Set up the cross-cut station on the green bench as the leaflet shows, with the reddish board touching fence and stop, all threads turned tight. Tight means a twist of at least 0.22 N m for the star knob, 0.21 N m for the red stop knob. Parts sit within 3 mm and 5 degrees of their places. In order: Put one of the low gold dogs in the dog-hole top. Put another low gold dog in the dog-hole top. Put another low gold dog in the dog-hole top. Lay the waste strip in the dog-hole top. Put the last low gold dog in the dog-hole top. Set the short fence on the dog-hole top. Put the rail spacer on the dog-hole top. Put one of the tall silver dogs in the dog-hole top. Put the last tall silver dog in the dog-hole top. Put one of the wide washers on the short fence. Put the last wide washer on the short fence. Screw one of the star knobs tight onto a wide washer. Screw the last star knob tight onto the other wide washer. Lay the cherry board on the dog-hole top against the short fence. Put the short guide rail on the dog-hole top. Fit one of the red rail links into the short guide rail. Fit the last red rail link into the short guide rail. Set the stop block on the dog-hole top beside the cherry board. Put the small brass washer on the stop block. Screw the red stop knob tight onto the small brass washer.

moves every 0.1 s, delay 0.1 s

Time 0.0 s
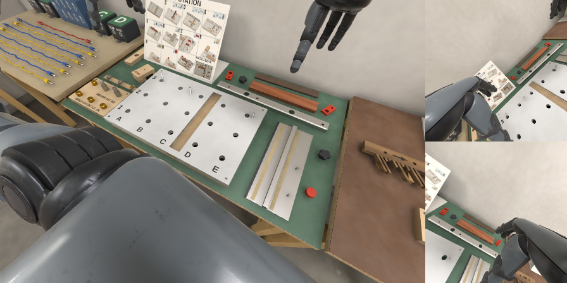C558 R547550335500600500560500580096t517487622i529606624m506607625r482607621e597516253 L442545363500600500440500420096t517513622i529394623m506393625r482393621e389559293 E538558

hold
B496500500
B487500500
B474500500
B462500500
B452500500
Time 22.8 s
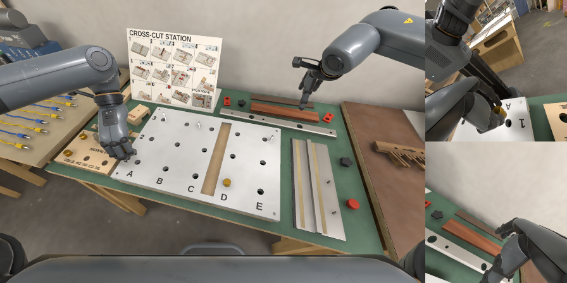C553 R576590367501600500537500593096t517489622i529604624m506605625r482606621e618534271 L436602314498600499472501596014t516470624i525439625m506439624r487446621e380543272 E500553

L561500487500487499500e512505520
L561502487500487499500e516507524
L561505487500488499500e518511525
L557510488500489498500e519514523
L550516490500490498500e519512521
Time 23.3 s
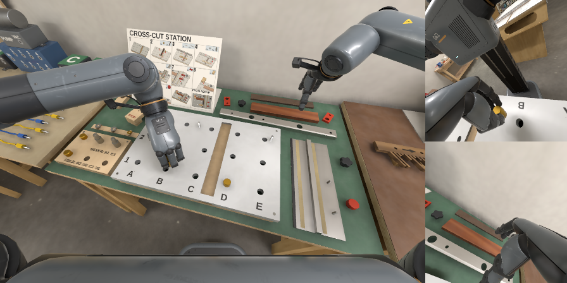C553 R576591367501600500537500593096t517489622i529604624m506605625r482606621e618534271 L470603308498600498451500587014t517470624i525439625m506439624r487446621e388548285 E500553

Re500499500 L533520493500493499500e513513515
L516521497500496499500
L505515498
hold
L500500500
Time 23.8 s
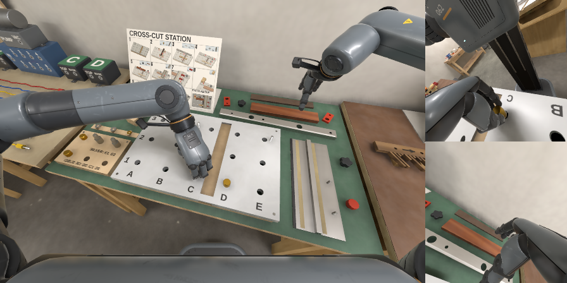C553 R576591367501600500537500593096t517489622i529604624m506605625r482606621e618533271 L485612304499600498442501581014t517470624i525439625m506439624r487446621e394554292 E500553

hold
hold
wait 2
L501501499
L502502498500500501500
L502503499
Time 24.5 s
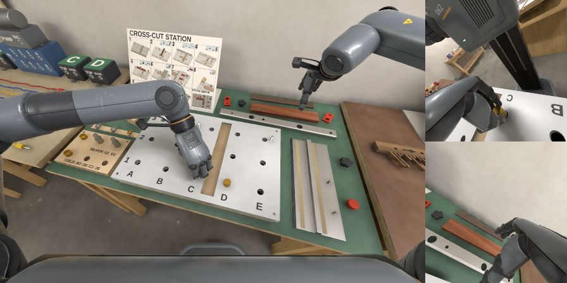C553 R576591367501600500537500593096t517489622i529604624m506605625r482606621e618533271 L485612304500600498442501581014t517470624i525439625m506439624r487446621e394554292 E500553

L501504500
L500505500
L499505500
L500506500
L501506500
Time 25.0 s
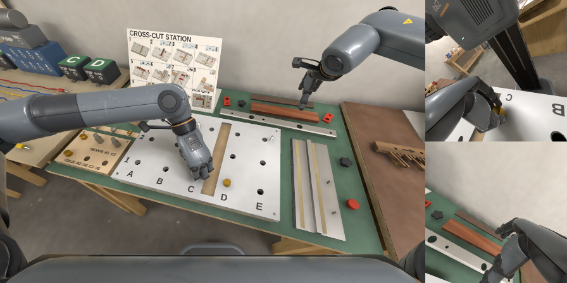C553 R576591367501600500537500593096t517489622i529604624m506605625r482606621e618533271 L485614304499600498442501581014t517470624i525439625m506440624r487446621e395555292 E500553

L500505500
L500504500
L500505500
L500505500
hold
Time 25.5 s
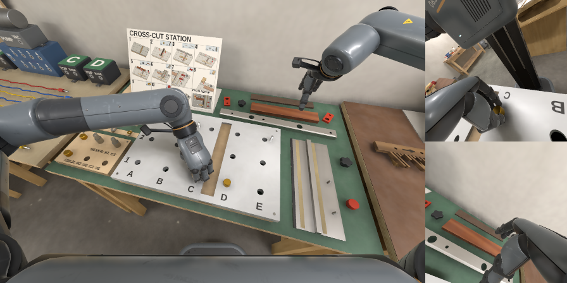C553 R576591367501600500537500593096t517489622i529604624m506605625r482606621e618533271 L485617304499600498442501581014t517470624i525439625m506440624r487446621e395556292 E500553

L500500500
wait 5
Lt503486496i499511497m500503499
L500501500t501495499i500504499m500501500
Lt500501500i500499500m500499500r500499500
L500500500t500501500i500499500m500499500r500498500
Lt500502500i500498500m500498500r500497500
L500498500t500502500i500498500m500497500r500497500
L499486500t500505500i501493500m500494500r499493500
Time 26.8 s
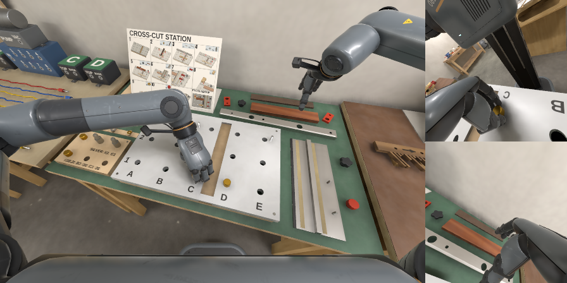C553 R575591367501600500537500593096t517489622i529604624m506605625r482606621e618533271 L485617304499600498442501581019t517472624i525436626m506438625r487443621e395557292 E500553

L498472501t500508500i501490499m500490500r499485500
L499460501t500506500i501492499m500492500r499487500
L500454500r499490500
L500460499i500499500e500481501
L500472499
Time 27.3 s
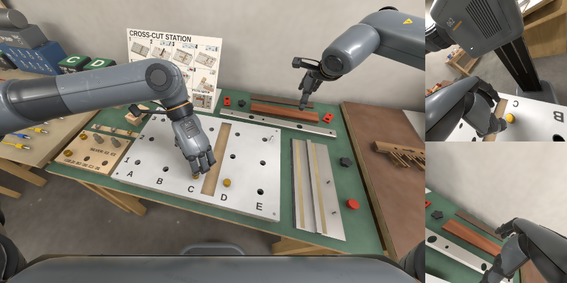C553 R576591367501600500537500593096t517489622i529604624m506605625r482606621e618533271 L485599304499600499442500581036t517479624i526427625m506428625r485428621e394550292 E500553

L500486500
L500496501t500499500
hold
L500500500
B501500500
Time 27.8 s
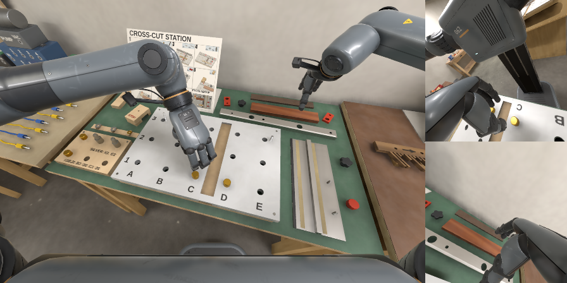C553 R576591367501600500537500593096t517489622i529604624m506605625r482606621e618533271 L485593304499600498442501581035t517479624i526427625m506428625r485427621e394546292 E500553

B510500500
B524500500
B534500500
B534500500
B524500500
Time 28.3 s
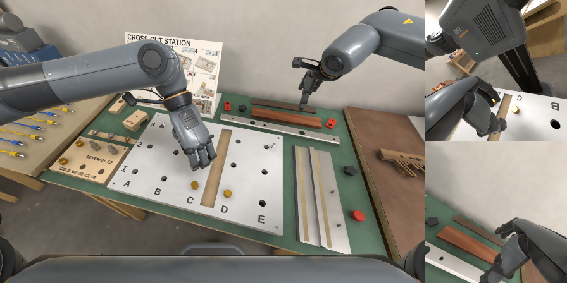C553 R576591367501600500537500593096t517489622i529604624m506605625r482606621e618533269 L485593304499600498442501581035t517479624i526427625m506428625r485427621e394546290 E500553

hold
hold
hold
hold
hold
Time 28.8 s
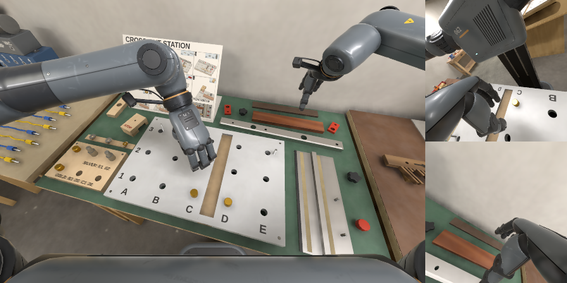C553 R576590367501600501537499593096t517489622i529604624m506605625r482606621e618534272 L485593305499600499442500581035t517479624i526427625m506428625r485427621e394546294 E500553

hold
hold
hold
hold
hold
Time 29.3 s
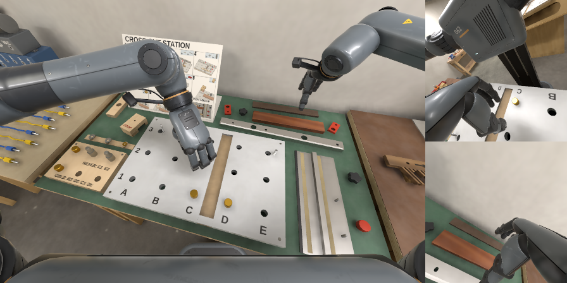C553 R576591367501600500537500593096t517489622i529604624m506605625r482606621e618534271 L485593304499600498442501581035t517479624i526427625m506428625r485427621e394546292 E500553

L485503503500499500500t500502500i500499500m500498500r500499500
L467505504500497500500
L452506503500496500500r500499500
L443508503500496500500
L439509505500495500500e474483455
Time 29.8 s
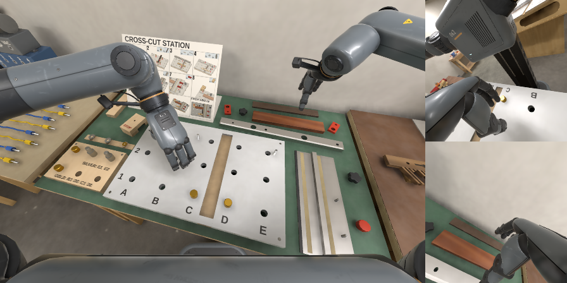C553 R576591367501600500537500593096t517489622i529604624m506605625r482606621e618533271 L469596306499600498438501578038t517480624i526426625m506426625r485426621e386545282 E500553

L438510506500495500500
L438510506500495501500
L438510506499495501500
L437510506500495501500
L437510506500495500500
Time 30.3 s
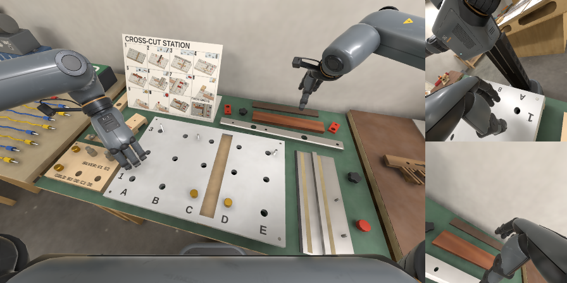C553 R576591367501600500537500593096t517489622i529604624m506605625r482606621e618533271 L435601309500600498430501572038t517481624i526426625m506426625r485426621e375537259 E500553

L438510505500495500500
L439511506500495501500
L438511506500495501500
L437511506500495501500
L438512506500495501500
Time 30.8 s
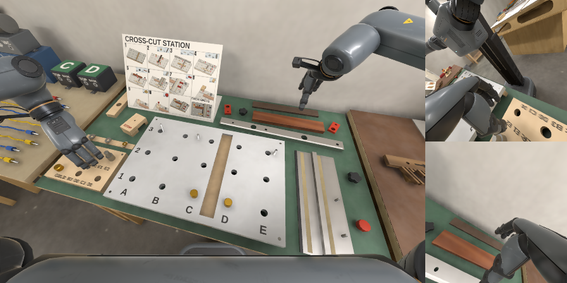C553 R575591367501600500537500593096t517489622i529604624m506605625r482606621e618533271 L400607311500600498424501564038t517481624i526426625m506426625r485426621e374533249 E500553

L439513506500495501500
L441514506500495500500
L446515505500495501500e500512514
L463519503500497501500
L480519503500499501500
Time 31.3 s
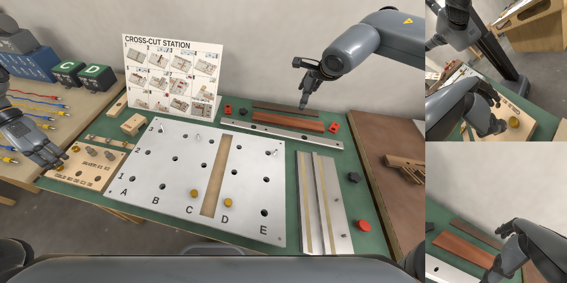C553 R576591367501600500537500593096t517489622i529604624m506605625r482606621e619533271 L369614314501600498418502557038t517481624i526426625m506426625r485426621e374538252 E500553

L492512501500499501500
L499504501
hold
hold
L500500500
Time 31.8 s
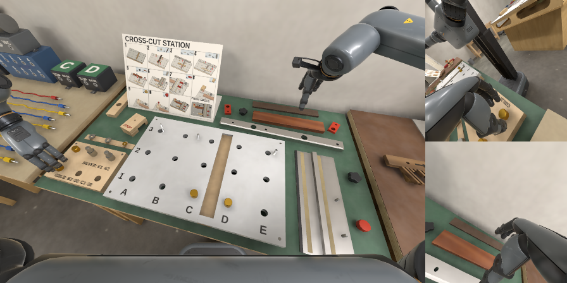C553 R576590367501600500537500593096t517489622i529604624m506605625r482606621e618533271 L366619314500600498417501556038t517481624i526426625m506426625r485426621e374541255 E500553

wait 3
Rm500494500r500498500
Rt500499500m500475495r502480500
Rm500450477r504449487
Rm500447456r505438458
Rt500499500m500465460r503457448
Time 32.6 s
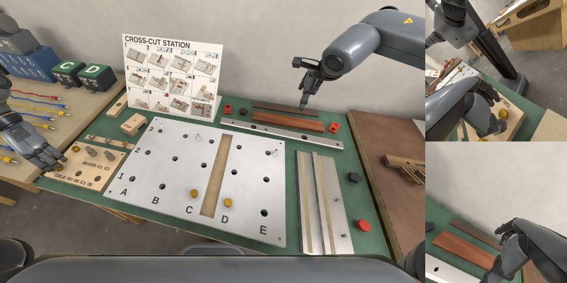C553 R576591367501600500537500593081t517488622i529604624m506567613r485570617e618533271 L366619314500600498417501556038t517481624i526426625m506426625r485426621e374541255 E500553

Rr501483459
Rr500498485
Rm500499494r500500494
hold
R501503503t500510502i500496501 L501503500
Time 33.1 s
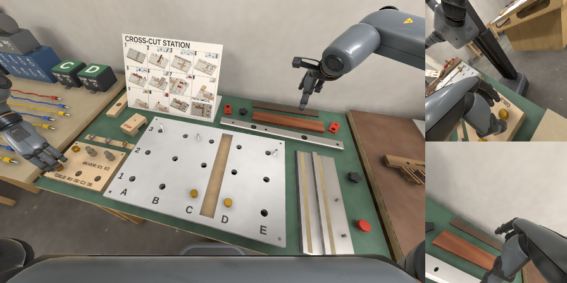C553 R576590367501600500537500593070t517487622i529604624m506544577r487540568e618533271 L366619314500600498417501556038t517481624i526426625m506426625r485426621e374541255 E500553

R503511512t500516502i499490501 L502510501
R505520522t500516501i499489500 L502515501t500494500i500505500m500505500r500505500
R508528532t500511500i499491499 L502515501t500493500r501506500
R510533536t500510500i499492499 L501512501i499506500m500505500
R510536538t500506500i499490500 L500507500t500494500i499506500m500505500r501506500
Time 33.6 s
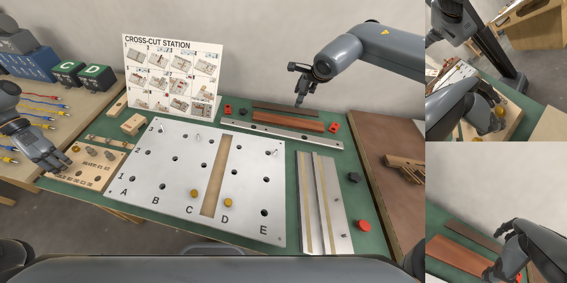C553 R578600378501600499537501593046t517505624i528591625m506544575r487540567e616538277 L367625314500600498417501556029t517476624i526430625m506430625r485431621e374543256 E500553

R511536537t500506500i500496500 Lt500495500i499506500m500505500r501506500
R510537533t500500499 Lt500495500i499506500m500505500r501506500
R507533526t500498500i500499500 Lt500493500i499506500m500505500r501506500
R504528515t500504500i499492500m500500499r500500499 Lt500493500i500501500m500505500r501506500
R502519506501500500500t500499500i500499500m500500501r500500501 Lt500498499m500505500
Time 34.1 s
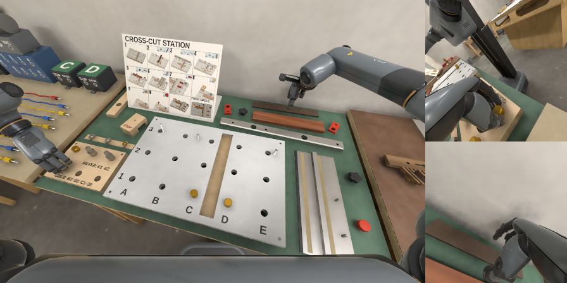C553 R582620395501600499537501593038t517510623i527584625m506544575r487540566e606550291 L366625314500600498417501556018t516471625i525436626m506437625r486439621e374544256 E500553

Rt500502500i500498500m500500501r500500501 Lm500503500
R499502500i500501500m500500501r500500501 Lt501489497i499508498m500502499r500503499
Lt502481495i499512497m500503498
R500500500 L500500500t503476493i499514496m500504498
L501498500m500505498r500501500
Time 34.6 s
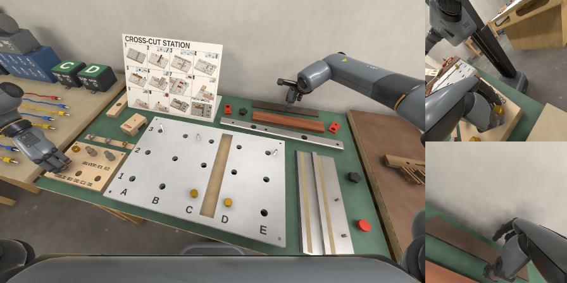C553 R583623396501600499537500593034t517512624i527581625m506544575r487540567e605552292 L366626314500600498417501556015t516469624i525437625m506439625r487444621e374544256 E500553

L501492500
L500478500t503479493i499514495m500506497
L506466500
L520459502500499500500
L535461504500498500500
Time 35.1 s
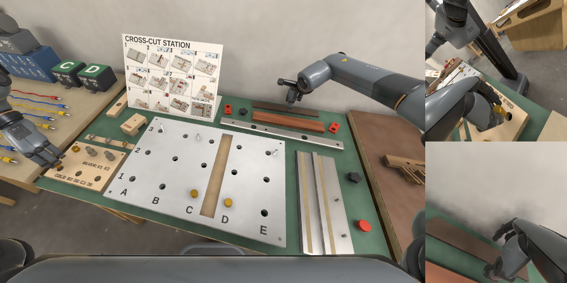C553 R583623396501600500537500593034t517512624i527581625m506544575r487540567e605552292 L369615315500600498417501556014t515468624i525437625m506438625r487445621e374540254 E500553

L548472505500497500500
L556482506500496500500
L559488506500496499500
L560490507500496499500
L561493507500496499500
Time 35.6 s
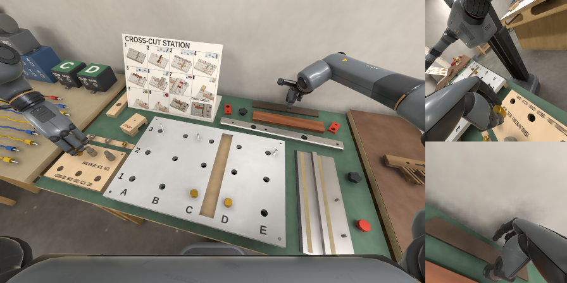C553 R583623396501600499537500593034t517512624i527581625m506544575r487540567e605552292 L397602318499600499414500551014t515468624i525437625m506438625r487445621e374533250 E500553

L562494507500496499500
L561495507500496499500t505479493e502505515
L561497507500496499500e503505518
L561498507500496499500e505509524
L561498507500496499500e506510525
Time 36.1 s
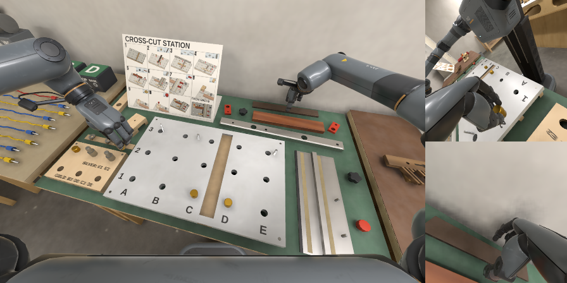C553 R583623396501600500537500593034t517512624i527581625m506544575r487540567e605552292 L431600322499600498410500544014t516468624i525437625m506438624r487445621e375536257 E500553

L561499507501496499500
L561500507501496499500
L562501507500496499500
L561501507500496499500
L562502507501496499500e524511537
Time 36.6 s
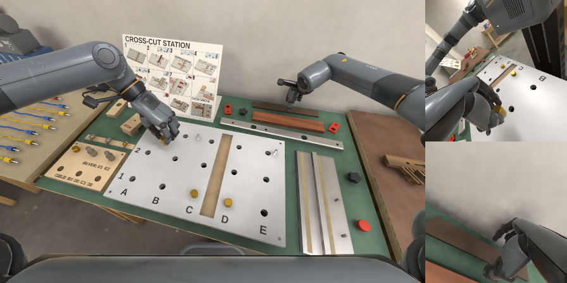C553 R583623396501600500537500593034t517512624i527581625m506544575r487540567e605552292 L464599326500600497407501537014t516468624i525437625m506438624r487445621e381543274 E500553

L562503508501496499500e528509537
L561504507501496499500e530510536
L562505507501495499500e534508534
L561507507501495499500
L560510508501496499500
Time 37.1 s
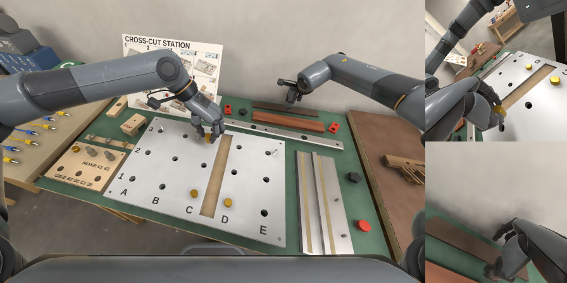C553 R583623396501600500537500593034t517512624i527581625m506544575r487540567e605552292 L498601330500600498405501530014t516468624i525437625m506438624r487445621e397549294 E500553

L557514507501497499500
L547518505501497500500
L528521503e523507510
L512520502501499499500
L503511502
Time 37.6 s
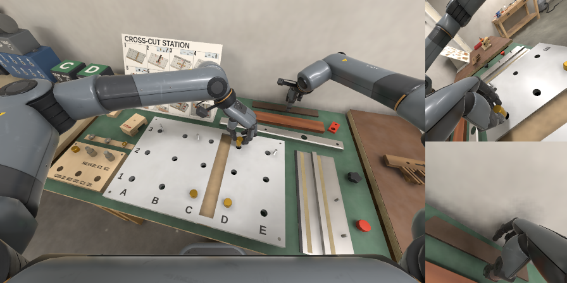C553 R583623396501600500537500593034t517512624i527581625m506544575r487540567e605552292 L521610332500600498403500526014t516468624i525437625m506438624r487445621e416554306 E500553

hold
L500501500
hold
hold
hold
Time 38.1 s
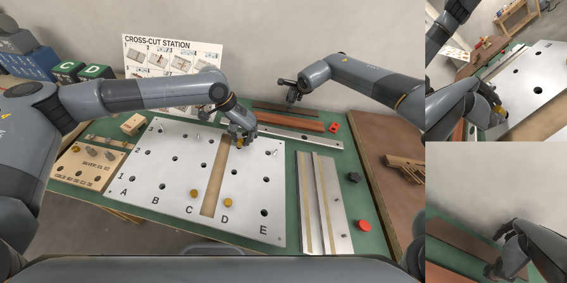C553 R583623396501600500537500593034t517512624i527581625m506544575r487540567e605552292 L522612333501600499403501525014t516468624i525437625m506438624r487445621e417555307 E500553

hold
L500501500499500500500
L501502500498500501500
L501504500
L500505500
L499505500
L499505500
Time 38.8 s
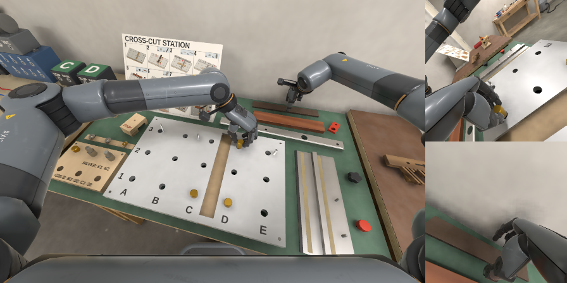C553 R583623396501600500537500593034t517512624i527581625m506544575r487540567e605552292 L522613333500600497403501525014t516468624i525437625m506438624r487445621e418556307 E500553

L500505500
L501505500
L500505500
L500505499
L500505499
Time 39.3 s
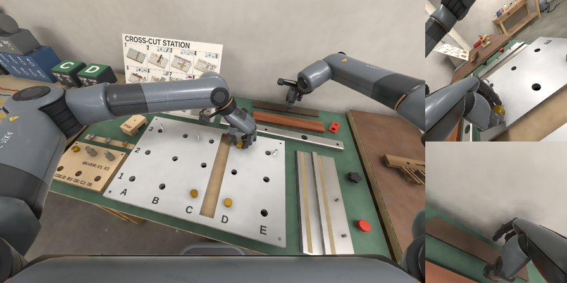C553 R583623396501600500537500593034t517512624i527581625m506544575r487540567e605552292 L522616333500600497403501525014t516468624i525437625m506438624r487445621e419557307 E500553

L500505500
L501503500
hold
L500500500
hold
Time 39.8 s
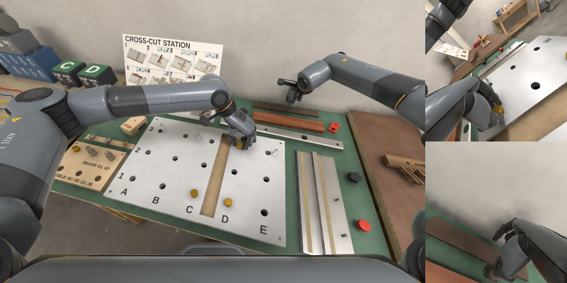C553 R583623396501600500537500593034t517512624i527581625m506544575r487540567e605552292 L522617333500600497403501525014t516468624i525437625m506438624r487445621e419558307 E500553

hold
hold
hold
Lt504480493i499515495m500507497
R500504500501500500500
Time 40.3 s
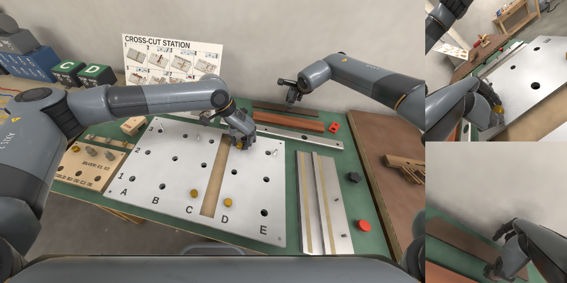C553 R583623396501600500537500593034t517512624i527581625m506544575r487540567e605552292 L522617333500600497403501525014t516468624i525437625m506438624r487445621e419558307 E500553

R500511500502500499500
R499516500502500499500
R499515500
R500511499
hold
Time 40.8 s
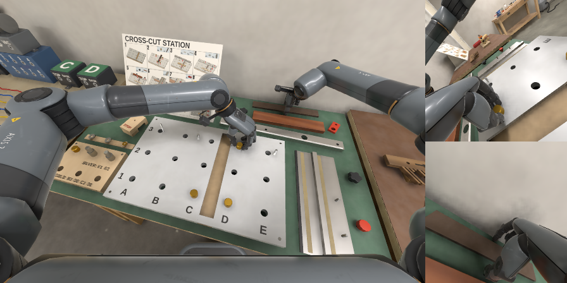C553 R583629396502600502537498593034t517512624i527581625m506544575r487540567e605554292 L522617333500600497403501525014t516468624i525437625m506438624r487445621e419558307 E500553

Rt500505500
R500499499
R500499498
R499500497t500504500
R499500497i500495500m500500499r500500499
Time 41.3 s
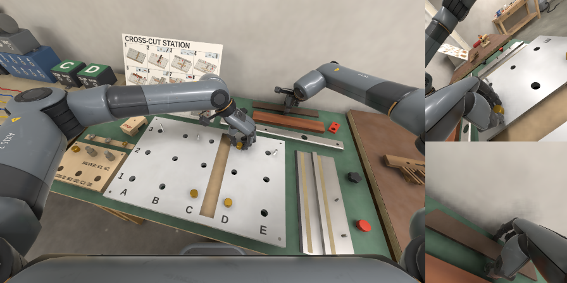C553 R582630395501600502537498593030t517516624i527581625m506544575r487540567e605555292 L522617333500600497403501525014t517468624i525437625m506438624r487445621e419558307 E500553

R500500497t500509499i499488499m500500497r500500497
R500500498t501515497i499482497
Rt501518496i498481496m500500497r500500497
R499497499t500496500i500501500m500500502r500500502
R500493499t500494501i500502501
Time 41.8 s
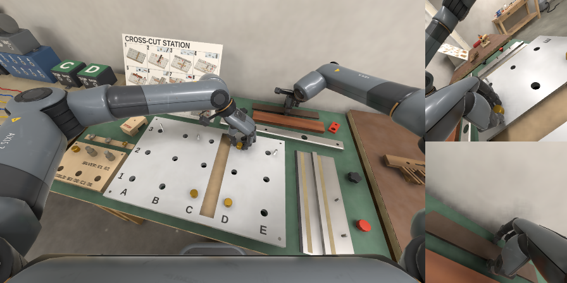C553 R582630394501600502537497593015t517525622i526569624m506544572r487540564e605554292 L522617333500600497403501525014t517468624i525437625m506438624r487445621e419558307 E500553

R500490501499500500500t500499501i500500501m500500502r500500502
R500483504498500501500t500507499i499493499m500500498r500500498
R501484503498500501500t500511498i499491498m500500497r500500497
Rt500500501i500501500m500500501r500500501
R500498500t500496501i500504501
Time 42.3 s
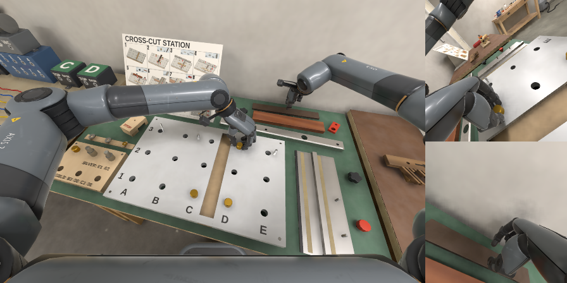C553 R583623395501600500537500593009t517529622i525565623m506544572r487540564e606552291 L522617333500600497403501525014t517468624i525437625m506439624r487445621e419558307 E500553

hold
hold
Rt500499500
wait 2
R501507500 Lt501490498i499508498m500503499
R501515500499501500500 L500501500t499500500i500501500m500501500
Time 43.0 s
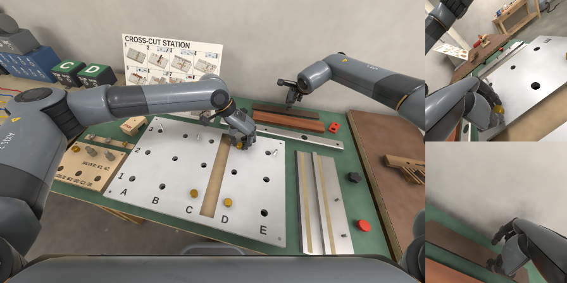C553 R582623395501600500537500593016t517524623i526569625m506544575r487540567e606552291 L522617333500600497403501525014t517468624i525437625m506439624r487445621e419558307 E500553

R500516500 Lt500501500i500499500m500499500r500499500
R500512500t500502500i500499500 L500500500t500501500i500498500m500498500r500498500
R500507500t500508500i499493500 Lt500502500i500498500m500497500r500497500
R500503500t500510500i499489500 L500498500t500499500i500501500m500501500r500499500
Rt501504500i500498500m500500499 L498485500t501505500i500496500m500496500r499494500
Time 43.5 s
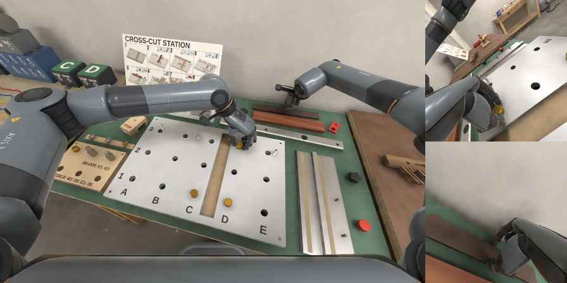C553 R583629395500600499538501593012t516526623i525566625m506544575r487540567e604554293 L522617333500600497403501525020t516471624i525434626m506436625r487443621e419558307 E500553

Rt501507498i500494498m500500497r500500498 L494469501500499500500t501509499i501492499m500490500r499488500
Rt501509497r500500497 L482458501500497500500t500510499i501491499m500489500
Rt501510497i499494498m500500497 L468454501500496500500m500493500r499489500e471475488
R500504499500500499500t501511498i499493498m500500497r500500497 L453464501500494500500t500503500i500498500r499493500
Rt501512497i499492497m500500497r500500497 L443476501500492500500
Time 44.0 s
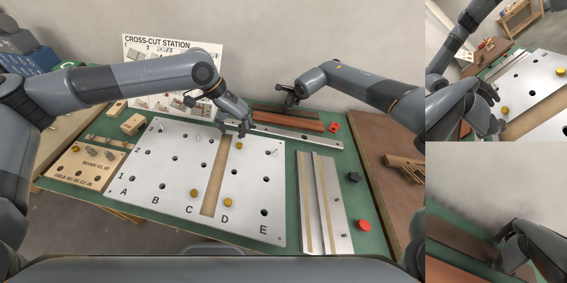C553 R582629395500600499538500593010t516527623i525563624m506544572r487540564e604554293 L511598333501600498402501521038t517481623i526426625m506426625r485429621e410550304 E500553

Rt501513497i499491497m500500497 L437487501499491500500
R501504500t502514496i499489496m500500497r500500497 L435493502499492501500r500499500e458487460
R501502500 L435498502499492501500e463487458
R500498500t502515496i499487496m500500497r500500497 L436502501499491501500e468488456
R499485498500501500500 L435505501500491501500e472487453
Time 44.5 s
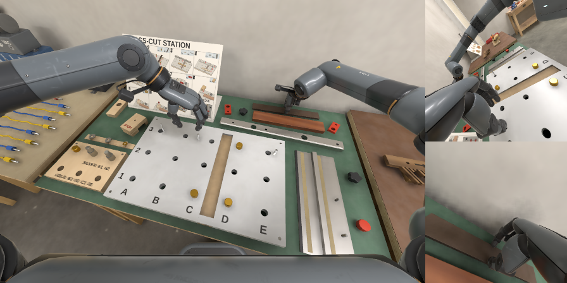C553 R583629395501600499538500593010t516528623i525564624m506544567r487540560e604555293 L477593333501600498400501504039t517481624i526426625m506426625r485426621e387543283 E500553

R494470493500503500500 L435506501500492500500e479486456
R484463480500510500500t502515496m500501498r500501499 L435507500499492500500
R473465467500517500500 L434508500500491501500
R465472459500522500500 L434510500500491501500
R462480455500525500500m500500499r500501499 L436511500500492501500
